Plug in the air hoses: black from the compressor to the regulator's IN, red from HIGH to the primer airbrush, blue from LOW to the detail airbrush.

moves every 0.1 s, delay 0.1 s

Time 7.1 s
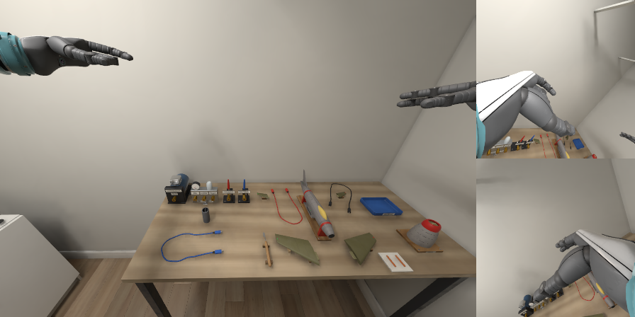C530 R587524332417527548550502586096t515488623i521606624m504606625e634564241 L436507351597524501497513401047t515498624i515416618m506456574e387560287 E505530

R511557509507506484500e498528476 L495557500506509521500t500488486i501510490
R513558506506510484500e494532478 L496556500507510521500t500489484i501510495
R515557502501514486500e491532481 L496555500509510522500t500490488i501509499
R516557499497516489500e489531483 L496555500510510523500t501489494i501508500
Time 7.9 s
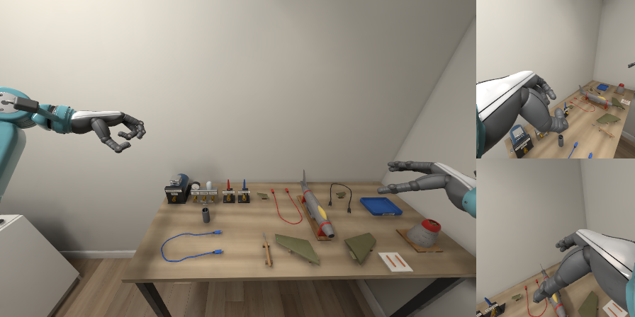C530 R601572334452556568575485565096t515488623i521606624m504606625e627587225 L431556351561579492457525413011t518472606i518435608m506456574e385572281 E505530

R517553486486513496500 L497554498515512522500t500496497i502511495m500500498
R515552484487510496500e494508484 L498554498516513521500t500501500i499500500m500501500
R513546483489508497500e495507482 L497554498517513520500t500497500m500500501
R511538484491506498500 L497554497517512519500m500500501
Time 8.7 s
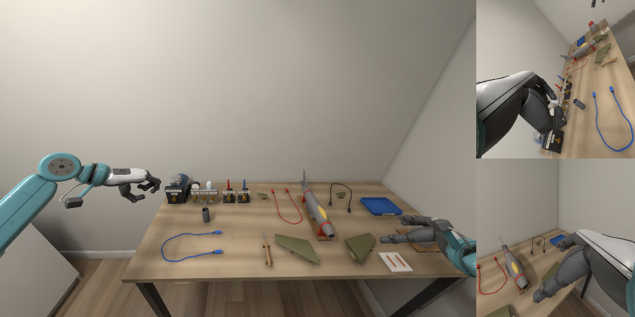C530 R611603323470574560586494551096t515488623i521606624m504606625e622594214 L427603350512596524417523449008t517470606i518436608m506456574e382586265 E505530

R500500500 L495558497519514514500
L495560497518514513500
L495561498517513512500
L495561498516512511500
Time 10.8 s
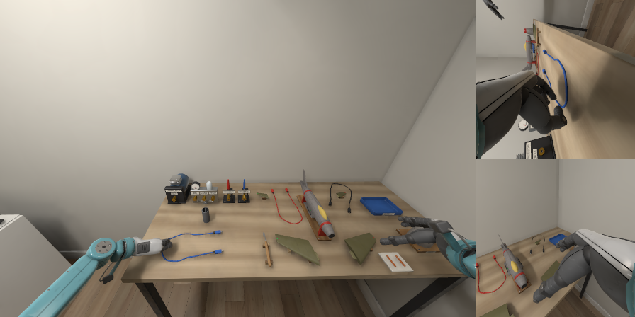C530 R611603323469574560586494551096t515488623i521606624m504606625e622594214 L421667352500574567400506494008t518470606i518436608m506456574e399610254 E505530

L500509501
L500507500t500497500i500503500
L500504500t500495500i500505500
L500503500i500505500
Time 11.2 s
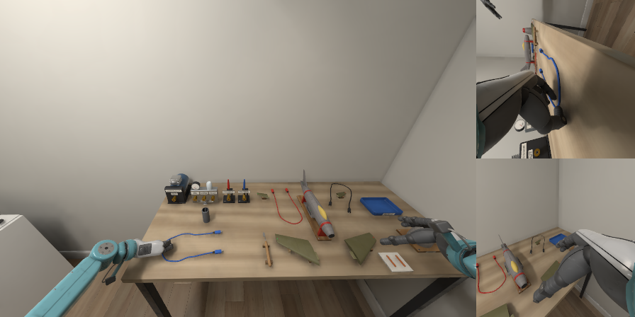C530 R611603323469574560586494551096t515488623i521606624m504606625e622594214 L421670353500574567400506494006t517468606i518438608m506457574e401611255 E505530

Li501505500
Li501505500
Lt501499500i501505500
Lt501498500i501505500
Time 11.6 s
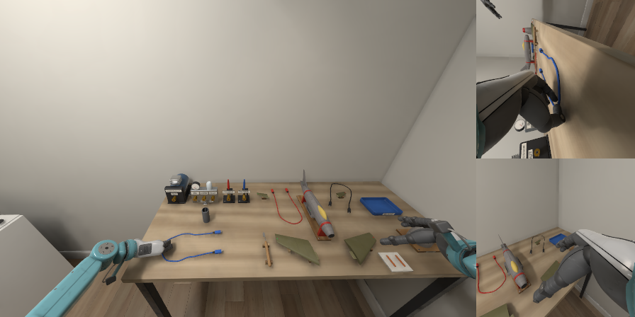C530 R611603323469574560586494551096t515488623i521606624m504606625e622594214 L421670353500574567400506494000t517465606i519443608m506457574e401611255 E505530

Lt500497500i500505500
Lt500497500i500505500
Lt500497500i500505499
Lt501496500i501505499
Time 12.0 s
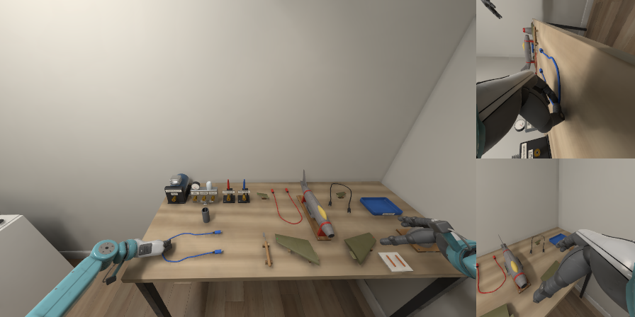C530 R611603323469574560586494551096t515488623i521606624m504606625e622594214 L421669353500574567400506494000t517462606i519447608m506457574e401611256 E505530

hold
L497501499t500496500i501505499
L493497499t501497498i501504498
L486496499t501490494i502510493m500500497
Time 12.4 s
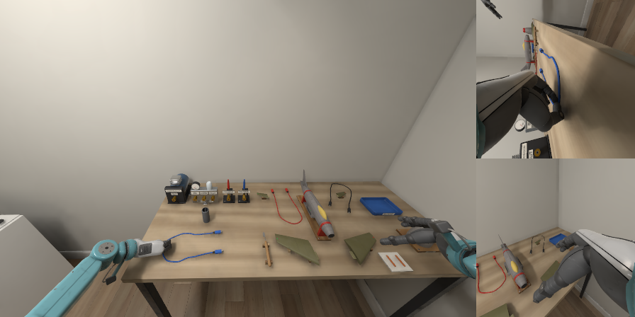C530 R611603323469574560586494551096t515488623i521606624m504606625e622594214 L421669353500574567400506494000t517461608i519447609m506457574e400611255 E505530

L478496500t502485490i503515489
L473499500t501489494i502511493m500500497
L471501500t501492495i502509495m500500497
L472501500m500500497
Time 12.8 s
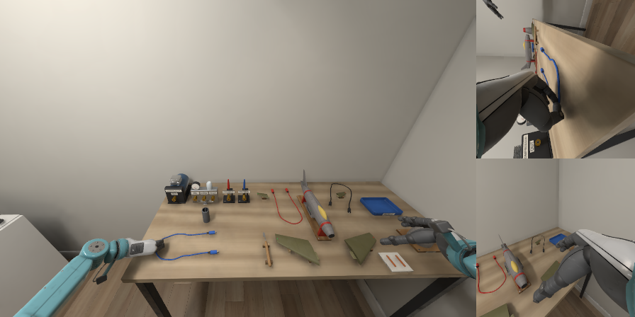C530 R611603323469574560586494551096t515488623i521606624m504606625e622594214 L411668353500574567400506494000t518461607i519448609m506456571e398609257 E505530

L476500500m500500497
L481501499m500500497
L486501499m500500497
L491501500t501493496i501506495m500500499
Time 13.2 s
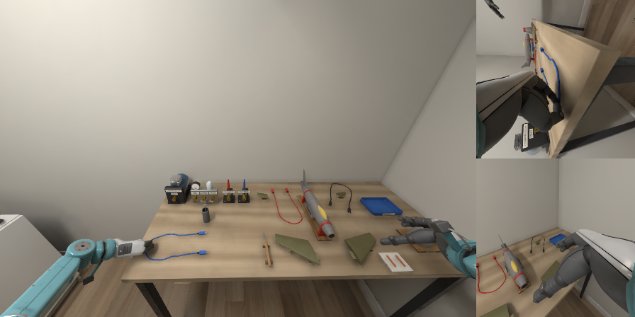C530 R611603323469574560586494551096t515488623i521606624m504606625e622594214 L402669352500574567400506494000t518461607i519448609m506456567e397607259 E505530

L495501500t500503500i500496498m500500502
L497500500t499513499i498485499m500499504
L498499500t499515499i498481500m500500504
L498498500t499514500
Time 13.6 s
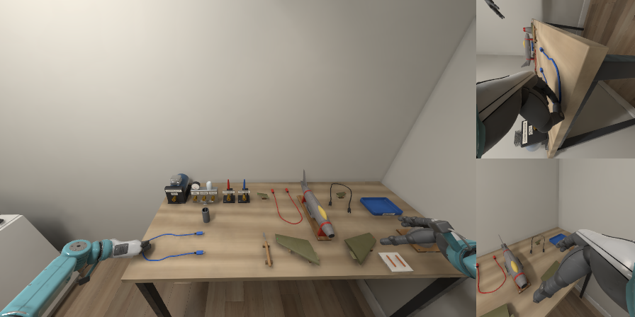C530 R611603323469574560586494551096t515488623i521606624m504606625e622594214 L400669352500574567400506494005t517468607i518440607m506456569e397606260 E505530

L498497500i499493500m500501505
L498493500m500500504
L498488500
L498480499
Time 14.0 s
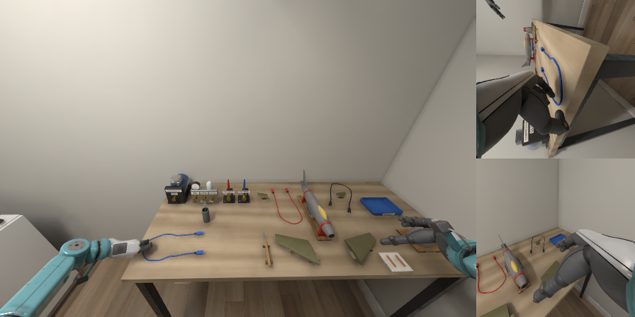C530 R611603323469574560586494551096t515488623i521606624m504606625e622594214 L399666352500574567400505494020t516478607i517429608m506456574e395605259 E505530

L499472497e484491485
L500464494t500498500i500501500e480487481
L500461490t501495499i501505499m500500499
L500462489t500498500i500502500m499500500
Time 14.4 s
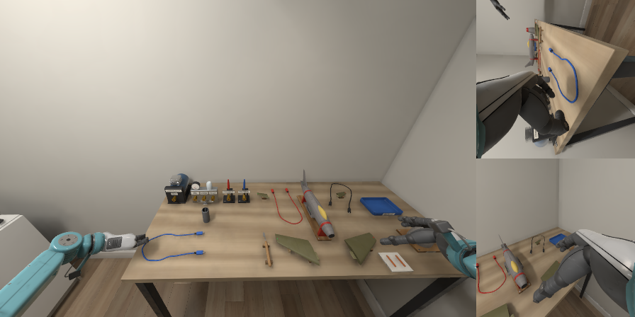C530 R611603323469574560586494551096t515488623i521606624m504606625e622594214 L399654351500574567400505494019t516477607i517429608m506456574e387601252 E505530

L501467488t501496500i501505500
L501477491i500505500
hold
L500498499t500498500m501500500
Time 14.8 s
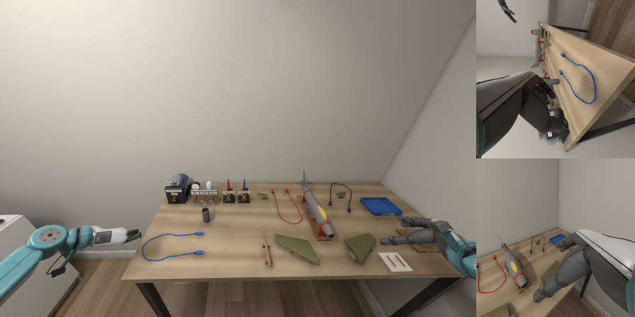C530 R611603323469574560586494551096t515488623i521606624m504606625e622594214 L399642346500574567400505494012t517473607i517435608m506456574e383597246 E505530

Lt500497500i500501500
Lt500497498i501505498m500500499
Lt500499500i500501500m500500501
Lt500498499i500503499m500500499 B503496503
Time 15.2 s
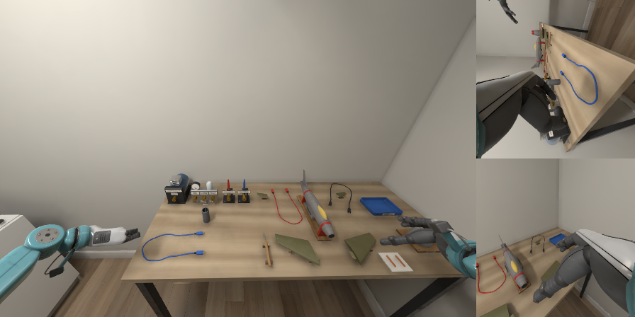C530 R611603323469574560586494551096t515488623i521606624m504606625e622594214 L399642346500574567400506494007t517469606i518438607m506457574e383597246 E505530

Lt500500501i499498501m500500501 B508489507
Li500498501 B514480512
B519472517
Lt500501500 B525465522
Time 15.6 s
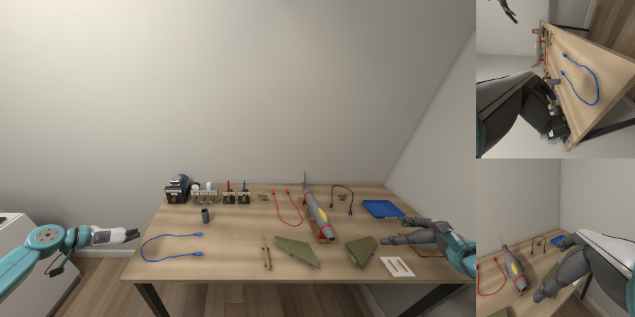C530 R611603323469574560586494551096t515488623i521606624m504606625e625594216 L399642346500574567400506494007t517469606i518437608m506457574e385597246 E505530

B529460527
B533455530
B536451532
B538447534
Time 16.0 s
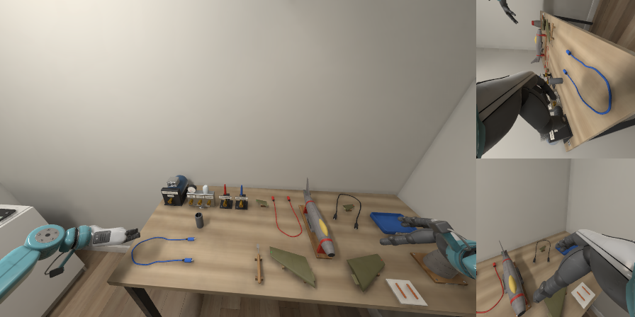C530 R611603323469574560586494551096t515488623i521606624m504606625e626594217 L399642346500574567400506494008t517470606i518436608m506457575e386597246 E505530

B540446535
B540445535
B540446535
B539448534
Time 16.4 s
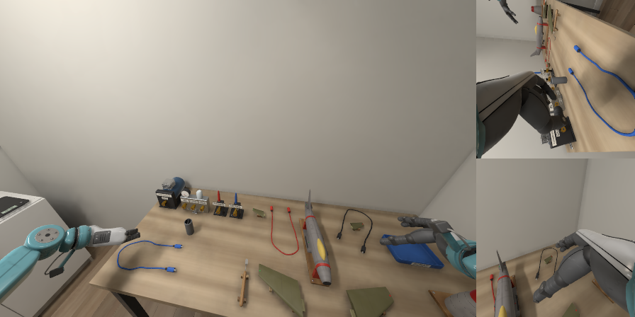C530 R611603323469574560586495551096t515488623i521606624m504606625e626594217 L399642346500574567400506494008t517470606i518436608m506457575e386597246 E505530

B536451532
B533455530
B529460527
B524466522
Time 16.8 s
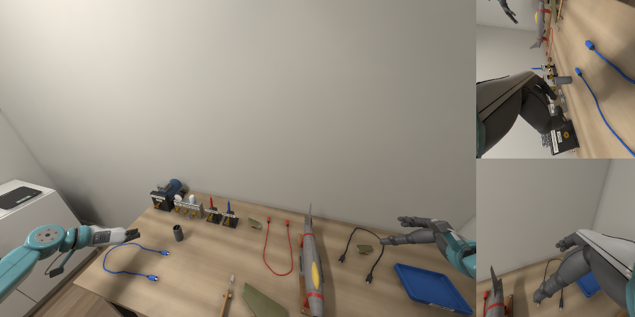C530 R611604323469574560586495551096t515488623i521606624m504606625e624594216 L399642346500574567400505494008t517470606i518436608m506457575e384597246 E505530

B519472517
B514480513
B509488508
hold
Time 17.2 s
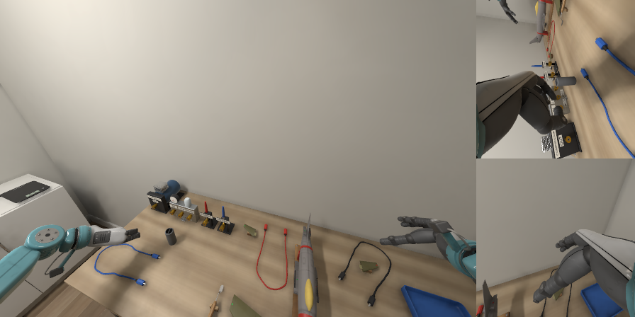C530 R611604323469574560586495551096t515488623i521606624m504606625e622594214 L399642346500574567400505494008t517470606i518436608m506457575e382597246 E505530

hold
hold
hold
hold
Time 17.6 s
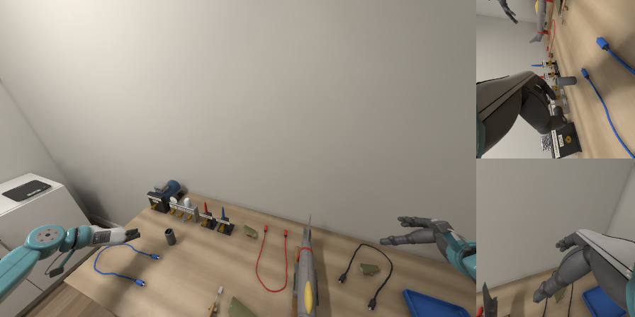C530 R611603323469574560586494551096t515488623i521606624m504606625e623594214 L399642346500574567400506494008t517470606i518436608m506457575e383597246 E505530

E497501
E481504
E453510
E420518
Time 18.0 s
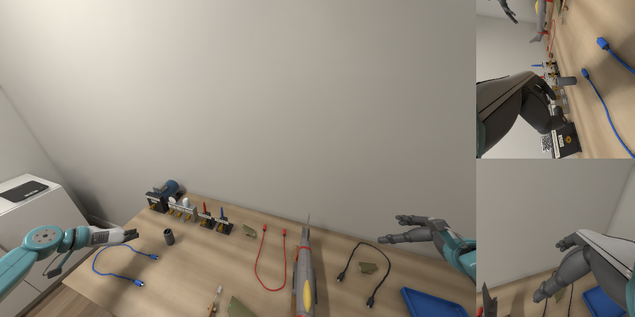C530 R607603327467574558584494555096t515488623i521606624m504606625e623593219 L394642342497574567401506490008t517470606i518436608m506457575e382597241 E503530

E390525
E369530
E360532
E365530
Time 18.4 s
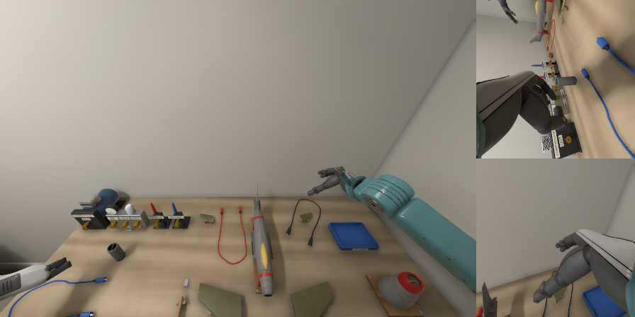C537 R551601364444574537550494587096t515488623i521606624m504606625e614591275 L355640281467574559416506446008t517470606i518436608m506457575e389595186 E476536

E384526
E414519
E449511
hold
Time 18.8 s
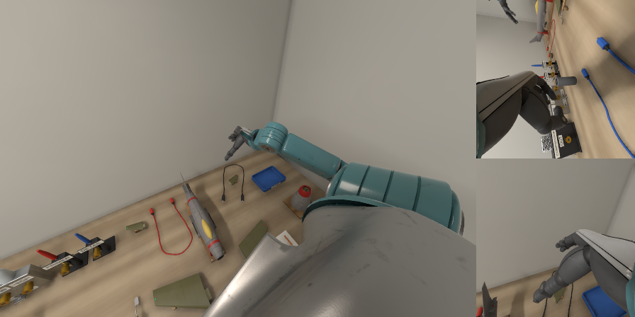C543 R482599373433574507504494600096t515488623i521606624m504606625e580589323 L347637208444574537451506413008t517470606i518436608m506457575e422592140 E449543

hold
hold
hold
hold
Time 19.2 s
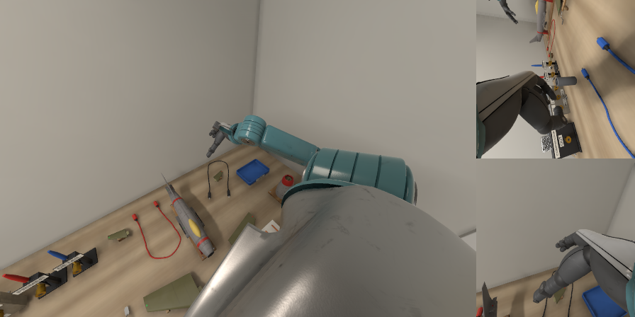C543 R475599371433574503499494600096t515488623i521606624m504606625e575589327 L348637200442574534455506411008t517470606i518436608m506457575e427592136 E446543

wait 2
Ri499500500m500491500
Ri497500500m500470494
Ri495500500m501447474
Ri495500500m502449453
Rm502469457
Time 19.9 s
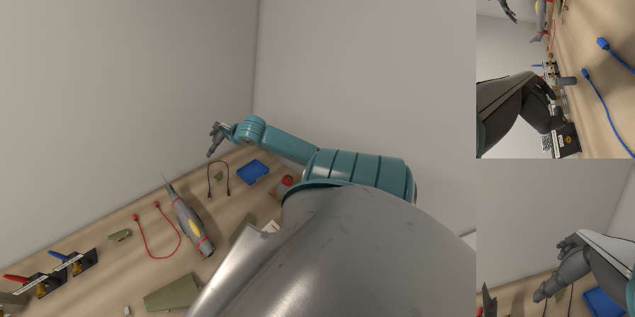C543 R475599371433574503499494600076t515488623i517605624m505554601e575589327 L348637200442574534455506411008t517470606i518436608m506457575e427592136 E446543

Rm501490474
hold
hold
hold
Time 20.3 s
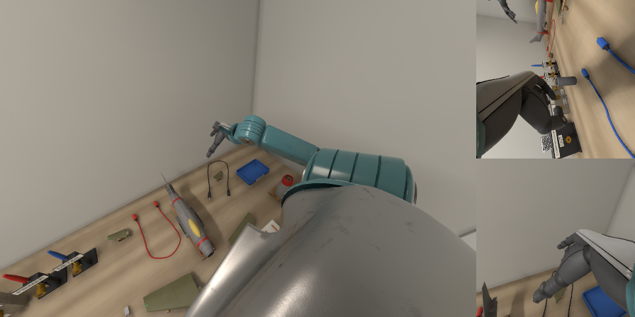C543 R475599371433574503499494600072t515488623i515605624m506544575e575589327 L348637200442574534455506411008t517470606i518436608m506457575e427592136 E446543

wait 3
R500506505500501500500t500501501i500494502 L507493497500503500500
R501513510500502500500t500507502i500487502 L515485494500506500500
R502517513500503499500t500511501i500484498 L522478492500511500500
R502519514500504499500t500512501i500488496 L525475491500514500500
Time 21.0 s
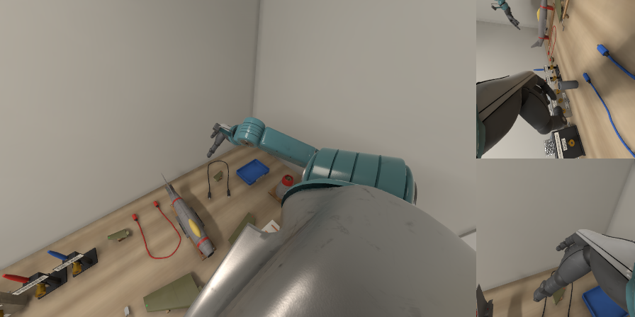C543 R475603375433575505501495600059t515494625i515592626m506544575e574590326 L354632198445574538448505415008t517470606i518436608m506457575e429589131 E446543

R501523517500505499500t500510499i500491489 L526473490500517500500
R501527520499506499500t500508495i501489484 L526474490500517500500
R502529522499507498500t500510489i501489487 L524476491500516500500
R502529522500508498500t501512484i501490493e488510498 L522478492500513500500
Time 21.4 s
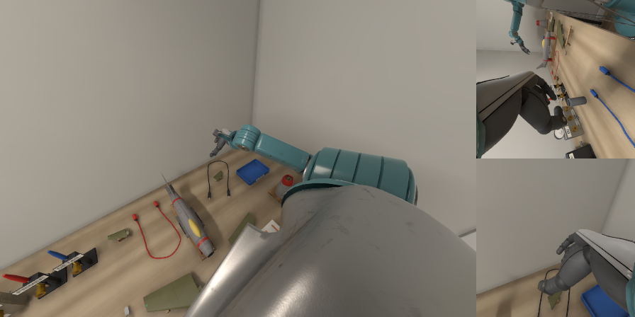C543 R476614383435576509509496599038t515507620i516577609m506544575e570595325 L365621194455574550430505429008t517470606i518436608m506457575e431583126 E446543

R502530522500509498500t501510486i501490498 L518481493500510499500
R502530522500509498500t501511492i501489500 L514486495500506499500
R501530522500509498500t501510497i501495500 L507493497500503500500
R501529522500509498500t501511499i501495500 L502498499
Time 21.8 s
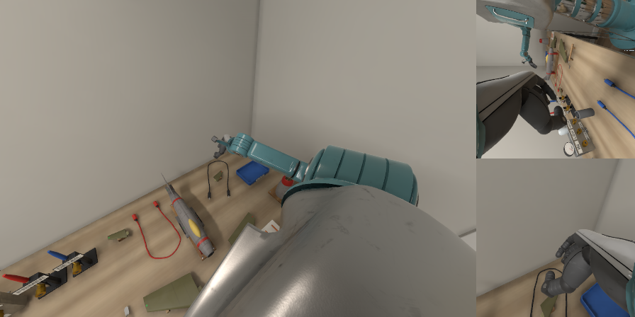C543 R476626393439578517521495598019t517521607i517566608m506544575e563600323 L371615192460574554423505436008t517470606i518436608m506457575e432581123 E446543

R502529522499509498500t501509500
R502529522499509498500t500504500i500499500
R502529522500509498500t500501498i501493497m500500498e479508501
R501528520500508498500t500497499i500499500m500500499
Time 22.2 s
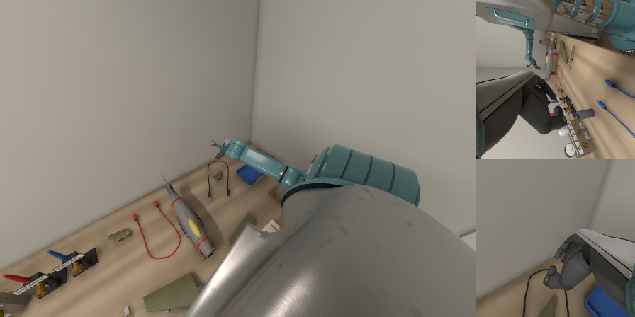C543 R477639402444579524534496594010t517529607i518563607m506544574e554604323 L371615192460574554423505437008t517470606i518436608m506457575e432581123 E446543

R501527519500507499500t500501500
R501526517500506499500t501509497i501494497m500500499
R501524516500505499500t500501500i499501500m500500501
R500521513500504499500t500500501
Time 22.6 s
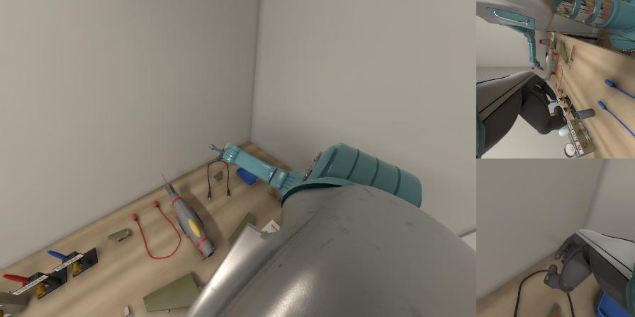C543 R478650410448580528542495591003t518533605i519559606m506544573e546606323 L371615192460574554423505437008t517470606i518436608m506457575e432581123 E446543

R499518510500503499500i499505502
R498516507500502499500
R498513505
R499511504500501500500
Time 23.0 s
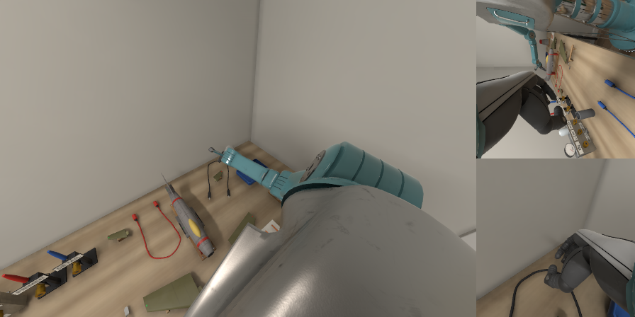C543 R477657413449581529544495590008t517530607i518564607m506544574e539606324 L371615192460574554423505437008t517470606i518436608m506457575e432581123 E446543

R500506502
R500502501
hold
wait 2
R498504501
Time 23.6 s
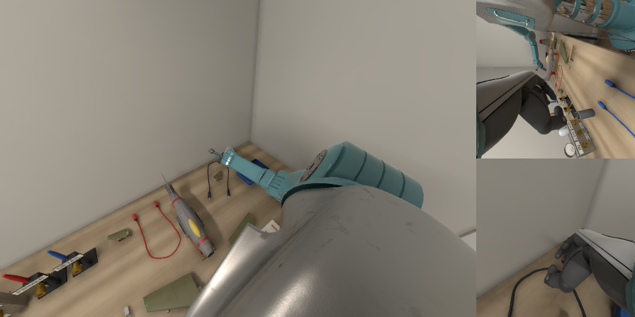C543 R477658414449581530545495589008t517530607i518564608m506544574e538606324 L371615192460574554423505437008t517470606i518436608m506457575e432581123 E446543

R497508503
R496511504
R497511503
R498510502
